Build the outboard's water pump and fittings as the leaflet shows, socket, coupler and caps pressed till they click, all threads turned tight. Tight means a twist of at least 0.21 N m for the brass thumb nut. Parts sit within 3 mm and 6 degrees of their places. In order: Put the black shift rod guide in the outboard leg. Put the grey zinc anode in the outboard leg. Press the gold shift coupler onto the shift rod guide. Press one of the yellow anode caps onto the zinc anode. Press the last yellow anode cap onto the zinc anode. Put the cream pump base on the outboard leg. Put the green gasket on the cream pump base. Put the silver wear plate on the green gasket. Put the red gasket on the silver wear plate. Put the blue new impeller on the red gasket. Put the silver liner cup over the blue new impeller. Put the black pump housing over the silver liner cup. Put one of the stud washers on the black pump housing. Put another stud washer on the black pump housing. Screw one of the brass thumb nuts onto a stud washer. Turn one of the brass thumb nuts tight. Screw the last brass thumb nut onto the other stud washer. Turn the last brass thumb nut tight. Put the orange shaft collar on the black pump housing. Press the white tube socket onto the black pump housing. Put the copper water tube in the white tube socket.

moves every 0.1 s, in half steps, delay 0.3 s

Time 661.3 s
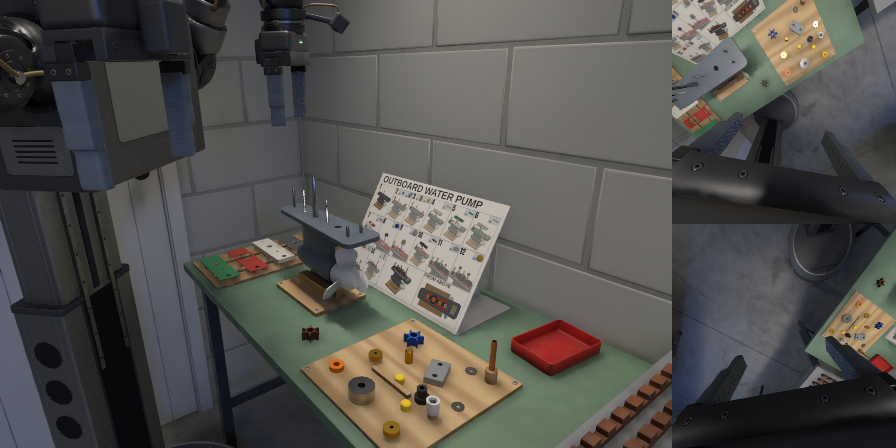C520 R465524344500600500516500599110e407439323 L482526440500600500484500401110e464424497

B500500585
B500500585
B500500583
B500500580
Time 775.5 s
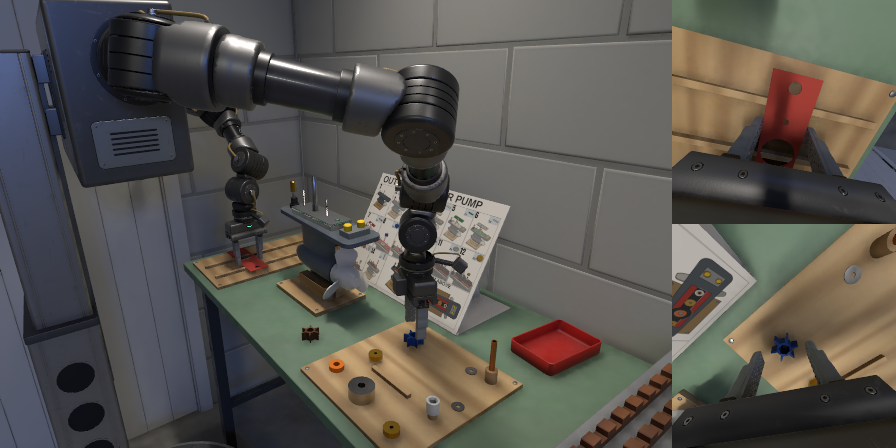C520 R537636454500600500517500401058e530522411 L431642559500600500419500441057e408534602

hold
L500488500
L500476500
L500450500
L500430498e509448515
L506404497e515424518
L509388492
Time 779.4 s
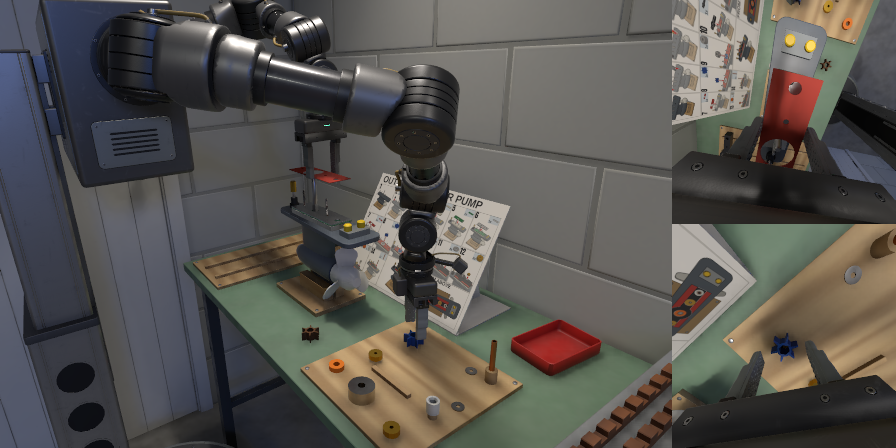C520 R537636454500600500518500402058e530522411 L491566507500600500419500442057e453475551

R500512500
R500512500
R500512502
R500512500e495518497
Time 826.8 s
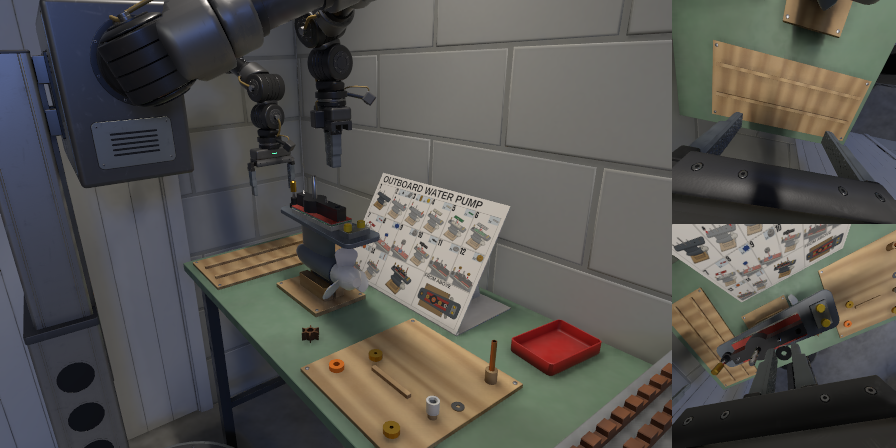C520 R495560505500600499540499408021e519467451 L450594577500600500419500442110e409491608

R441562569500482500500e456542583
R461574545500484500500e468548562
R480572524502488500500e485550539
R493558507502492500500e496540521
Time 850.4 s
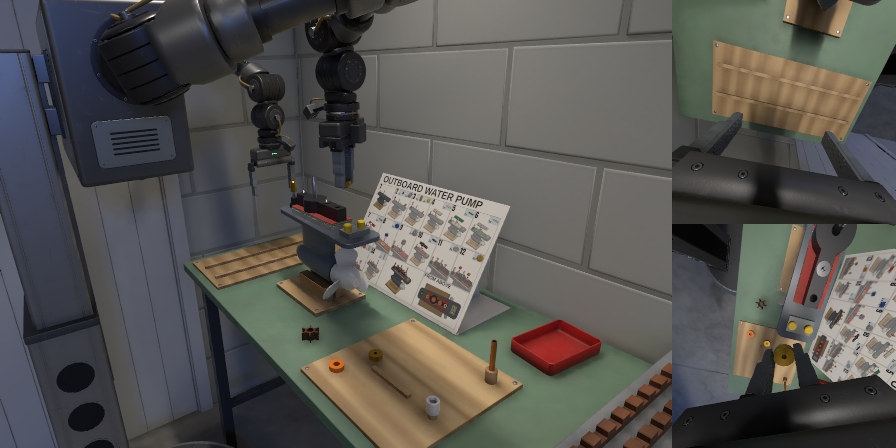C520 R501562480500600499540501592026e525470433 L450594577500600500419500442110e409491608

R446492609500466500500e452494608
R444506607500466500500e448504607
R443520603500466500500
R443542593502466500500
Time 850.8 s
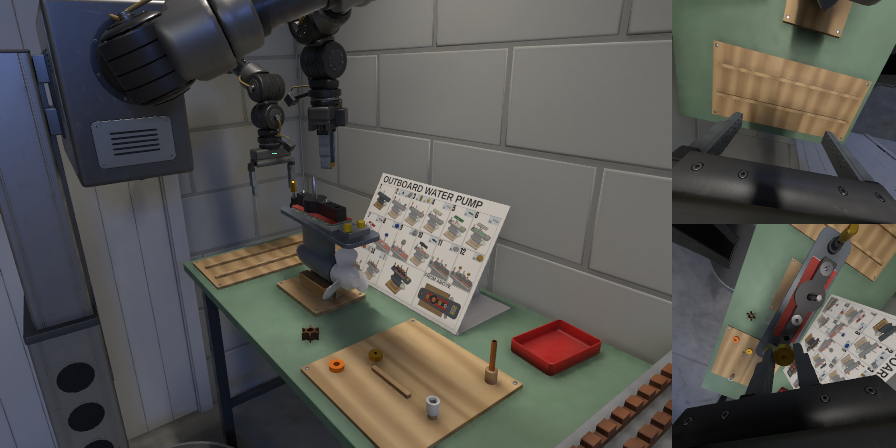C520 R493558499501600500521500598026e520467449 L450594577500600500419500442110e409491608

R449560578502466500500
R465572553502470500500
R481572530502476500500
R494556511502484500500
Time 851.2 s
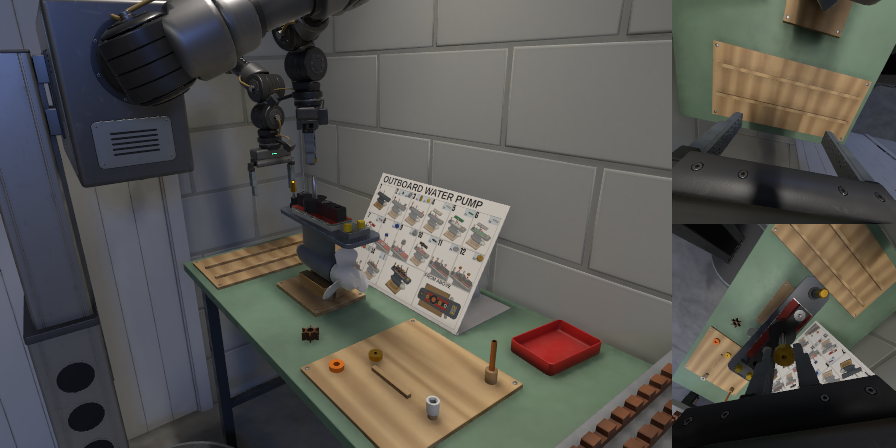C520 R482562519500600499498501600026e509469469 L450594577500600500419500442110e409491608

R498538502
R500518498
hold
hold
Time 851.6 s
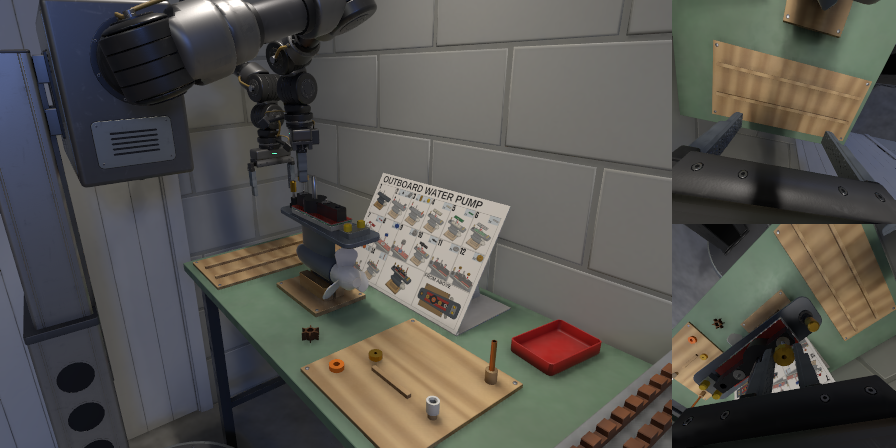C520 R477574527501600500481500598026e505478479 L450594577500600500419500442110e409491608

hold
hold
hold
hold
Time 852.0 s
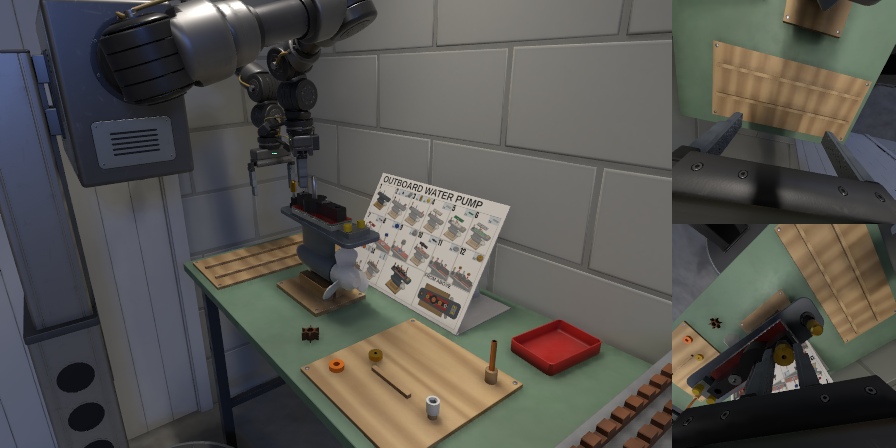C520 R477577526501600500480500598026e505480479 L450594577500600500419500442110e409491608

R502500498
hold
hold
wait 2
R498502498
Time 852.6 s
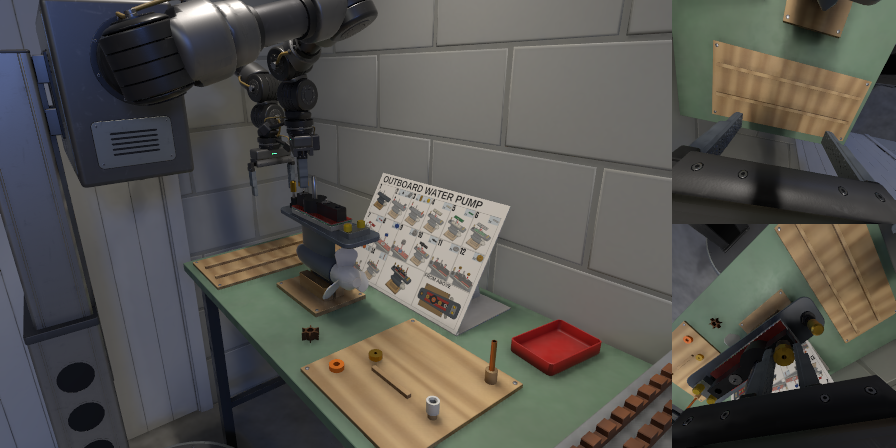C520 R477577526501600500481500598026e505480479 L450594577500600500419500442110e409491608

R498506498
R498510498
R500512500
R500512500
R500510500
hold
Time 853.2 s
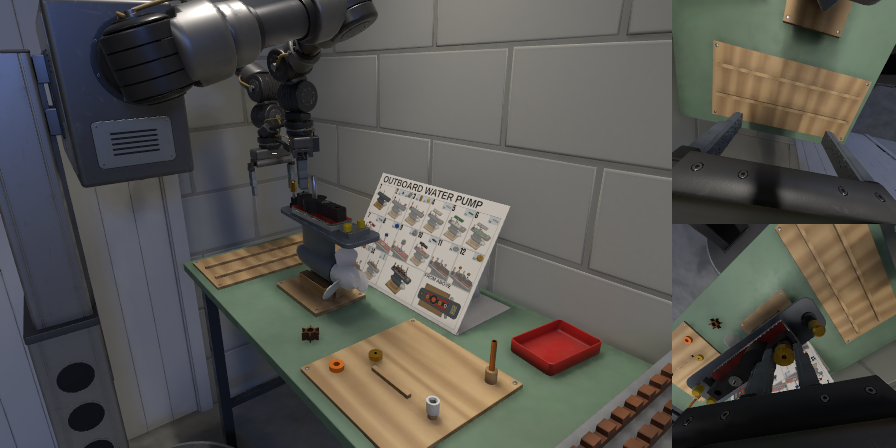C520 R477578526501600500481500598026e505481479 L450594577500600500419500442110e409491608

hold
R500504498498542502500
R500504498498584502500
R500504498500616502500
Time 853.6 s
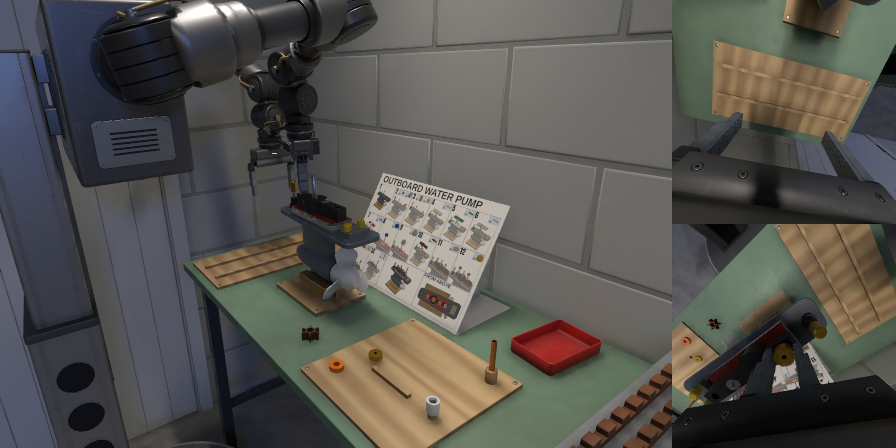C520 R477579526501600500481500598026e505482479 L450594577500600500419500442110e409491608

R500504498500618500500
R500504498500620500500e502506500
R500504498500620500500
R500504498500620500500e498502502
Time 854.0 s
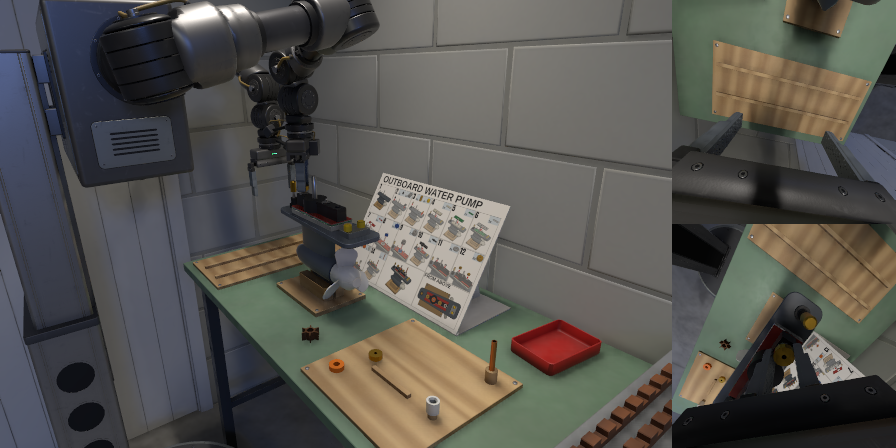C520 R477579526500600500523500597026e506485479 L450594577500600500419500442110e409491608

R500504498500622502500e500500500
R500504498500620502500
R500504498500620502500e500502500
R500504498498620502500e500502500
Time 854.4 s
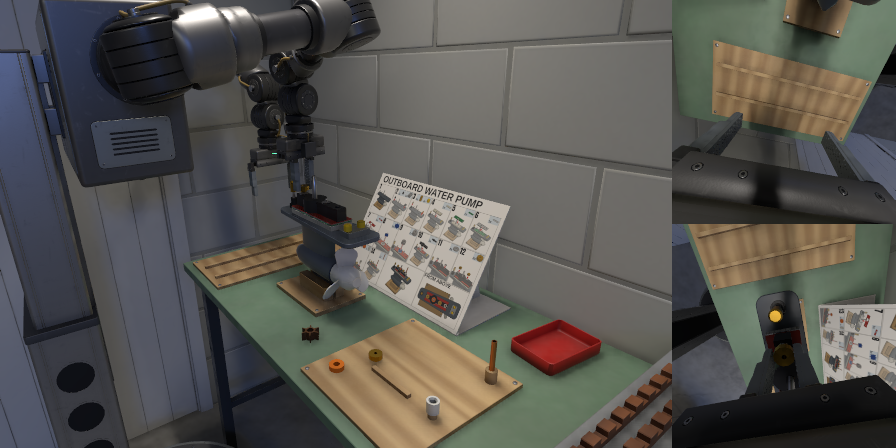C520 R477579526500600500585500553026e507486479 L450594577500600500419500442110e409491608

R500504498498620502500
R500504498498620500500e498502502
R500504498500620500500e500500500
R500504498500620500500
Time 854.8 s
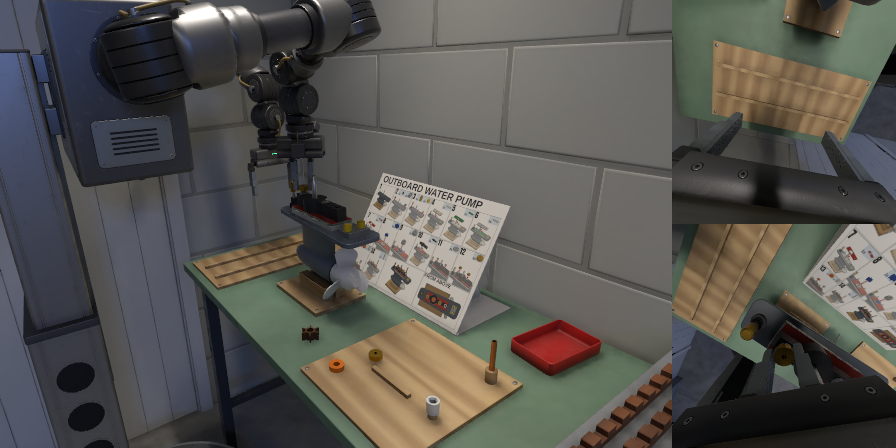C520 R477579526500600501598500479026e507486478 L450594577500600500419500442110e409491608

R500504498500620502500e500502500
R500504498500620502500
R500504498500622502500e500500500
R500504498500620502500e500502500
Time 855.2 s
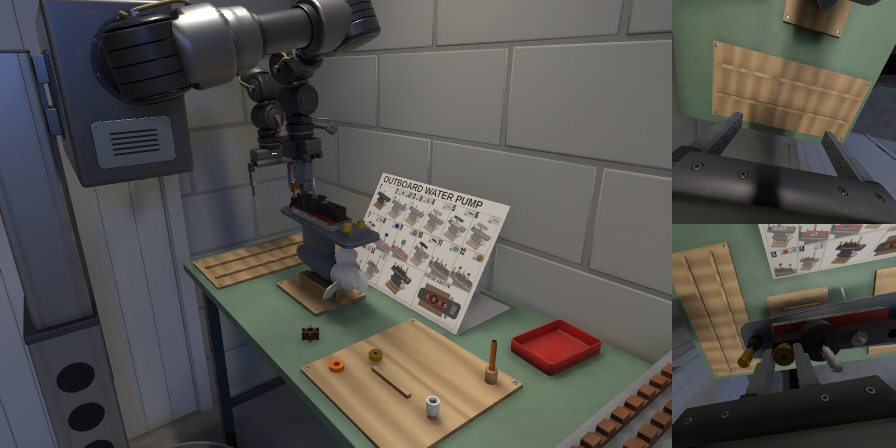C520 R477579526500600501555500417026e507486479 L450594577500600500419500442110e409491608

R500504498500622502500
R500504498500620500500e498502502
R500504498500620500500e498502502
R500504498500620502500e498492500
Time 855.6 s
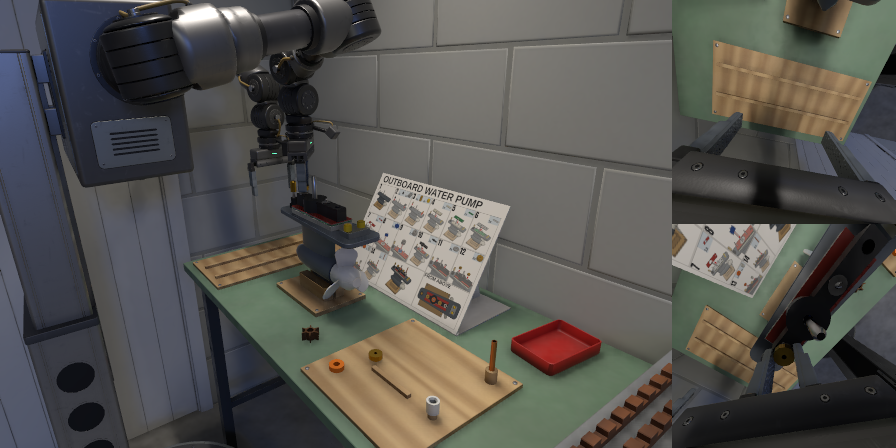C520 R477579526500600500481500402026e507486478 L450594577500600500419500442110e409491608

R500504498500622502500e496498503
R500504498500620502500
R500504498500620500500e500510502
R500504498500620502500e498506502
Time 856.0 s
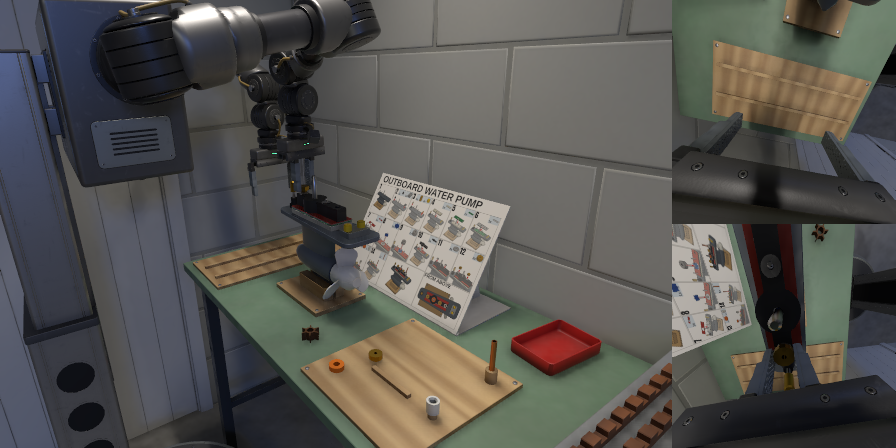C520 R477580526501600500418501443026e507486479 L450594577500600500419500442110e409491608

R500504498500612502500
R500504498500578502500
R500504498498538500500
hold
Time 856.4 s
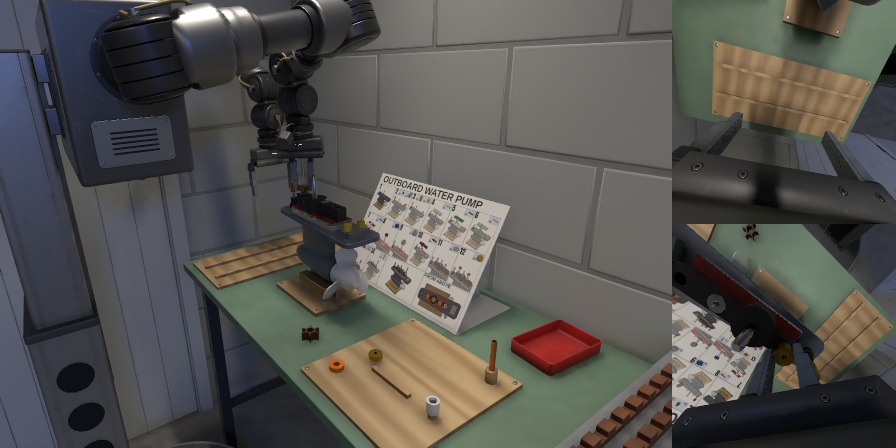C520 R477580526501600500401501516026e507486479 L450594577500600500419500442110e409491608

hold
hold
R500500500500500500500
hold
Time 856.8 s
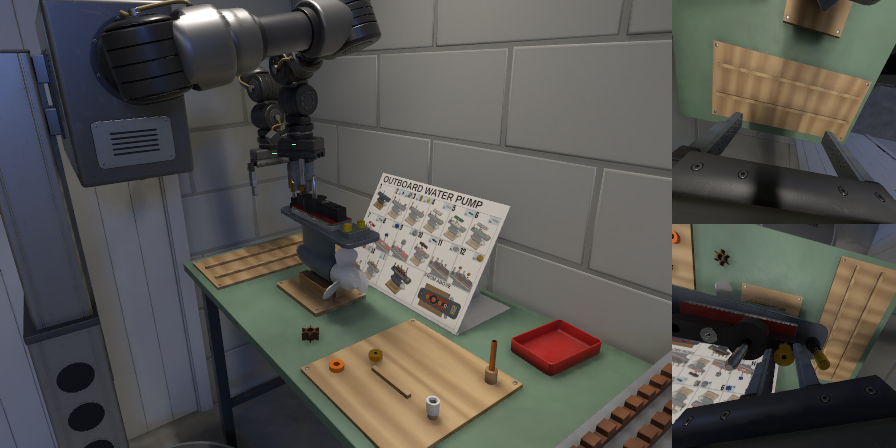C520 R477580526501600500413501549026e507488479 L450594577500600500419500442110e409491608

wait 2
R500502500500496500510
R500504500500486500509
R500504500500448500500
R500502500500408500500
R500500500500382500500e492470501
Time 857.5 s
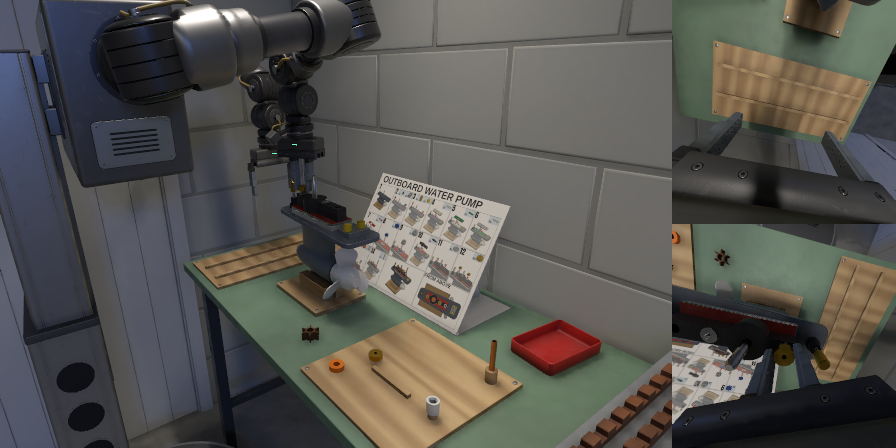C520 R477580526501600500412501548026e507488479 L450594577500600500419500442110e409491608

R500500498500376500500
R500500500500376500500
R500498500500376500500
R500500500500376500500e485472507
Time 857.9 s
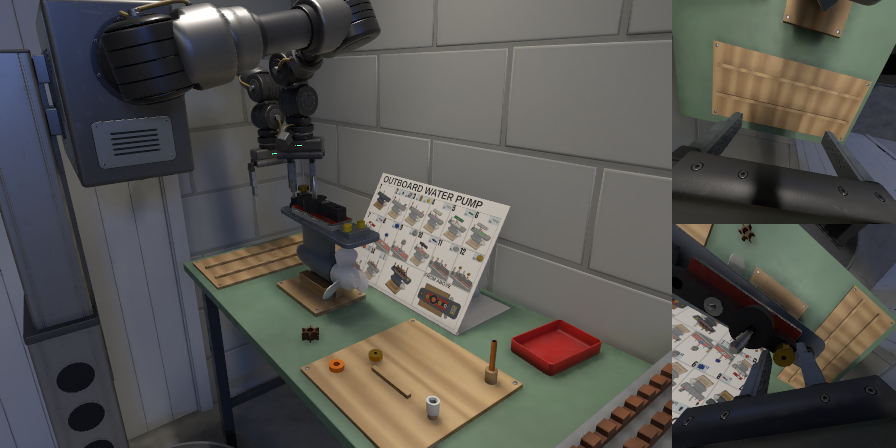C520 R477580526500600500400500501035e506485479 L450594577500600500419500442110e409491608

R500500500500378500500
R500500498500376500500
R500498500502376500500
R500498500502374500500e483470505
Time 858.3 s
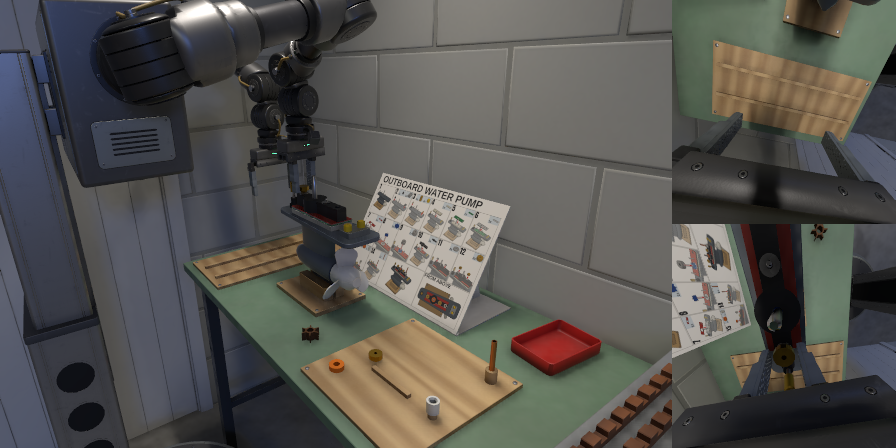C520 R477580526500600500430500429035e504480480 L450594577500600500419500442110e409491608

R500498500500376500500
R500500498500376498500
R500500500500376500500e491488504
R500500500500374500500
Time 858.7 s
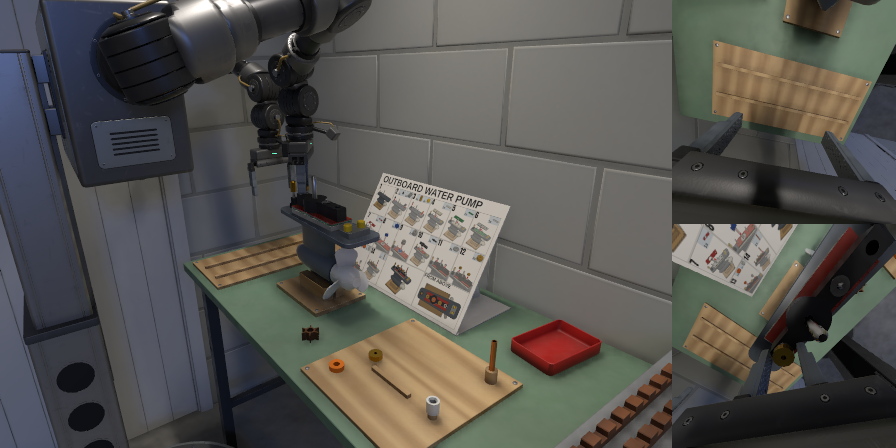C520 R477580526500600500504500400035e502475481 L450594577500600500419500442110e409491608

R500500500500374500500e502502500
R500500498502374500500
R500500498502376500500e508508497
R500500500500376500500
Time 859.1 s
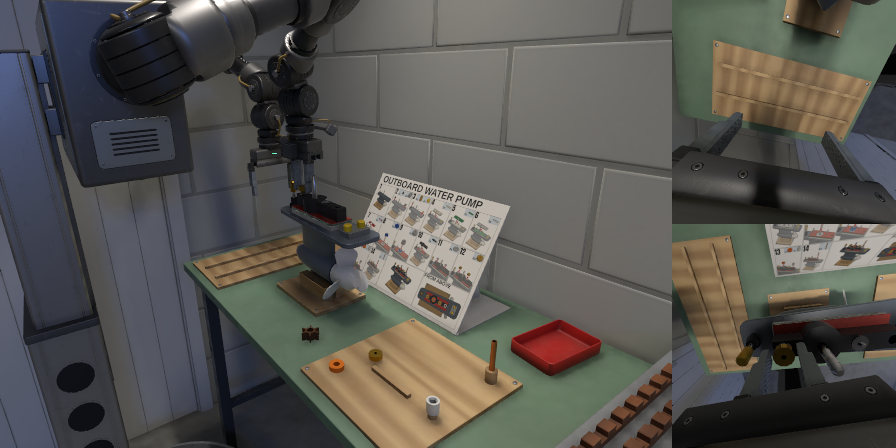C520 R477580526500600500575500434035e499472482 L450594577500600500419500442110e409491608

R498500500500378500500e502504500
R500498500500374500500e498498500
R500500500500376500500e506504497
R502500500500376500500
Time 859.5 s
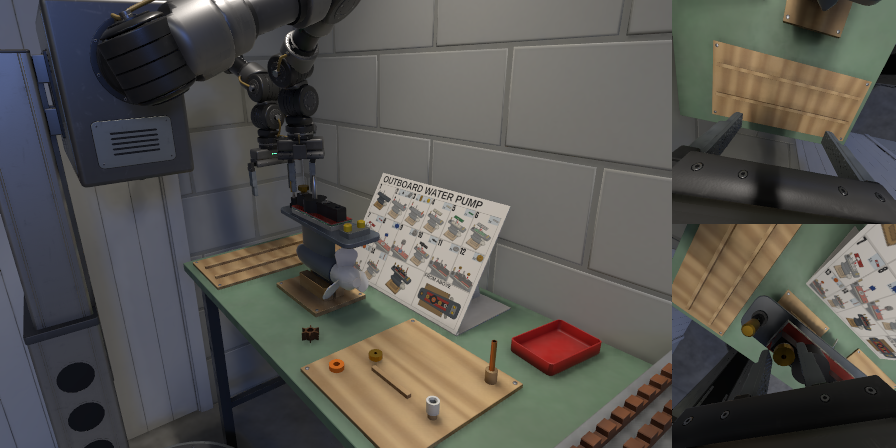C520 R477580526500600500600500509035e499472482 L450594577500600500419500442110e409491608

R500500500500376500500e502502500
R500500500502374500500e500500500
R498500500502376500500e504506499
R500500498500376498500e500500500
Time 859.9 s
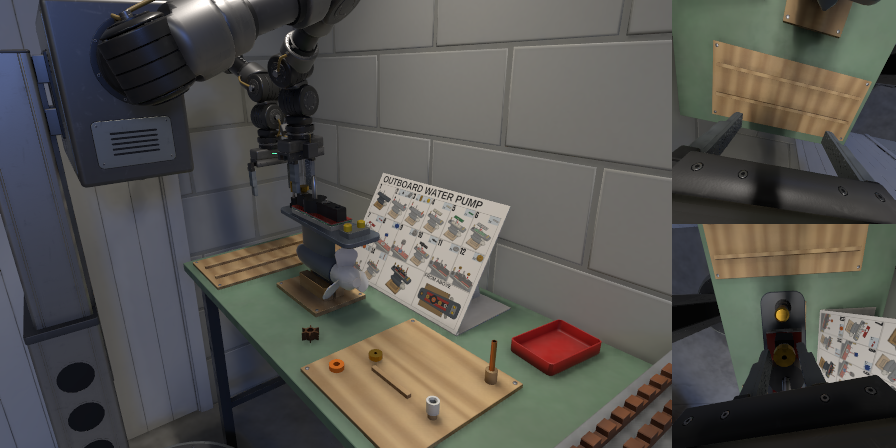C520 R477580526500600499554501584035e499471482 L450594577500600500419500442110e409491608

R500500498500382498483
R500500498500416500500
R500498500500456500500
R500498498500492500500
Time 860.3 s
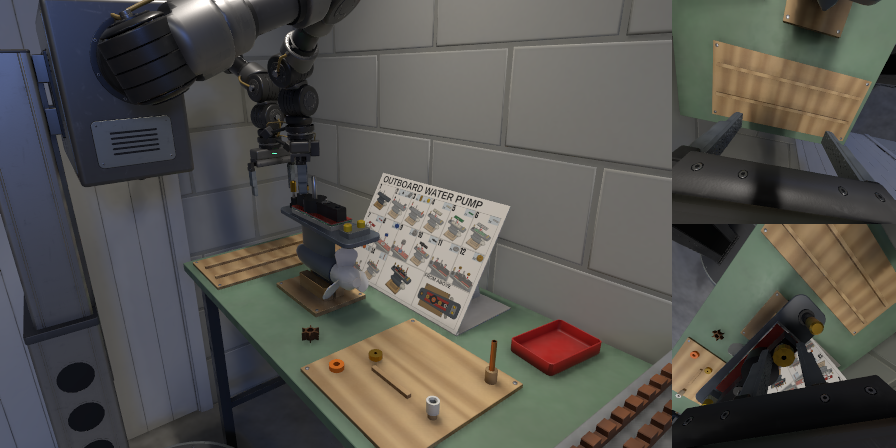C520 R477580526500600500486500599035e499472482 L450594577500600500419500442110e409491608

R500498498500516500500
R500498498500556500500
R500498498500594500500
R500498498500618500500
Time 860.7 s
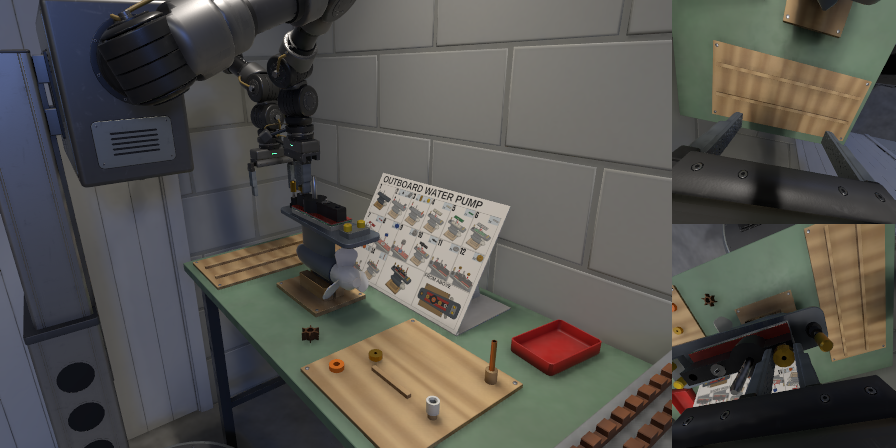C520 R477580526500600500450500587027e498471482 L450594577500600500419500442110e409491608

R500498498500626502500
R500498498500628502500
R500500498500626502500e515524493
R500500498500626500500
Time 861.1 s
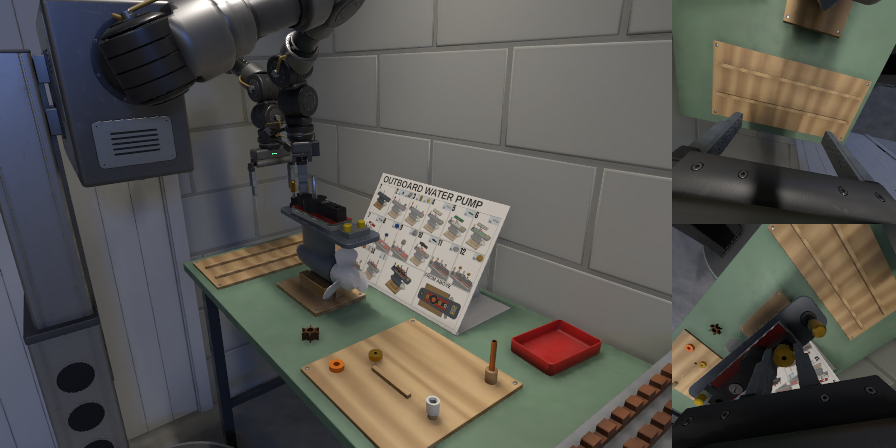C520 R477580526500600500498500600027e500474481 L450594577500600500419500442110e409491608

R500500498500626500500
R500500498498626500500
R500500498500626502500
R500500498500626502500
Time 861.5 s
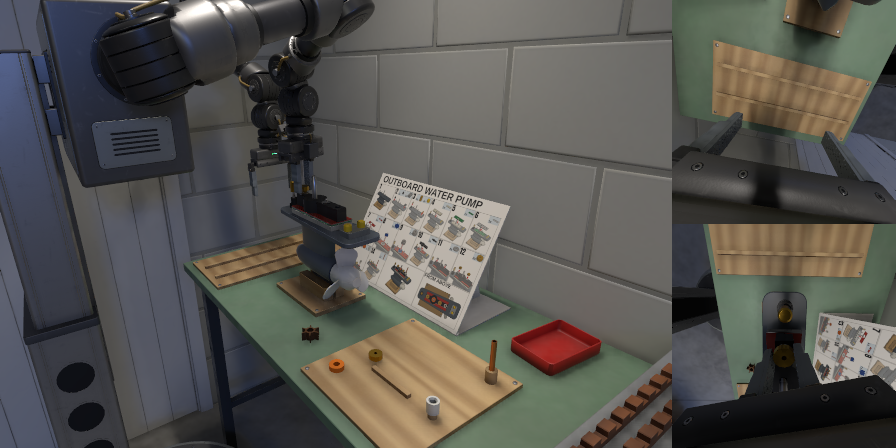C520 R477580526500600500572500569027e504479480 L450594577500600500419500442110e409491608

R500500498500626502500
R500500498500624502500e508518497
R500500498500626502500e500500500
R500500498500626500500
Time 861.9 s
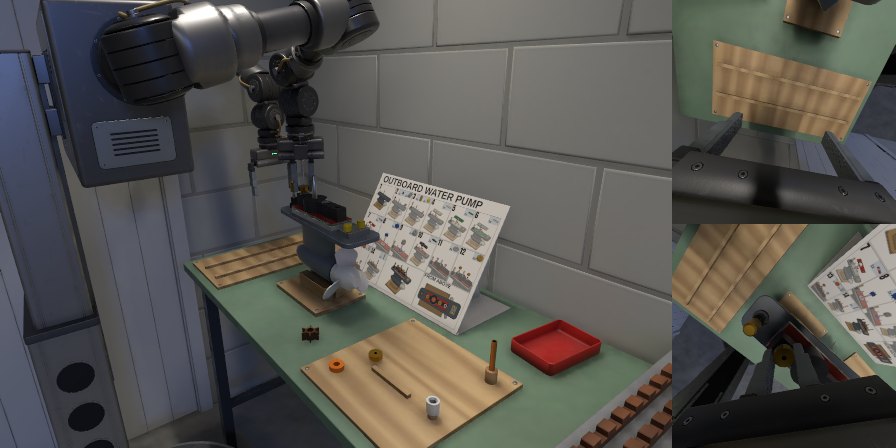C520 R477580526500600500600500494027e506485479 L450594577500600500419500442110e409491608

R500500498500626500500e498494500
R500500498500628502500
R500500498500626502500e500502500
R500500498500626502500e500498500
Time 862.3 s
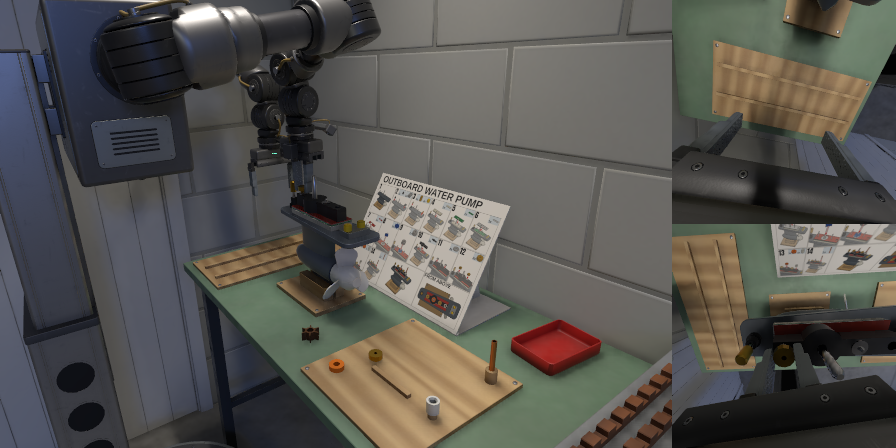C520 R477580526500600500564500423027e507487479 L450594577500600500419500442110e409491608

R500500498500626500500
R500500498500628500500e498492500
R500500498500628500500
R500500498500624502500e498494500
